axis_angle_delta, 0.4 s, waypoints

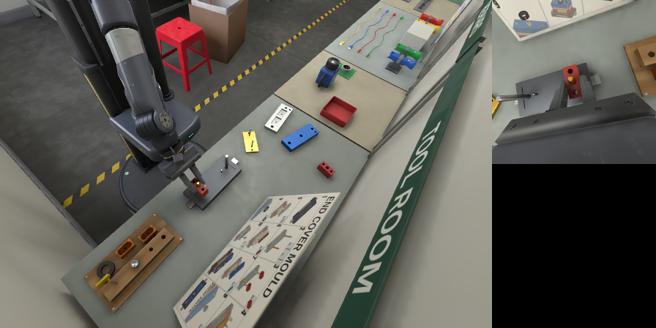R 441 -124 71, 60 -1 -80, -1 -100 0, 25. Base. Camera 711 -314 721, -26 46 -85, 78 62 9

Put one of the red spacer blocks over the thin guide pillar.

position: 0.0 0.0 -0.9; rotation: -0.38 -0.92 0.06 0.1; gripper: 0.0
base: 0.0 0.0 0.0
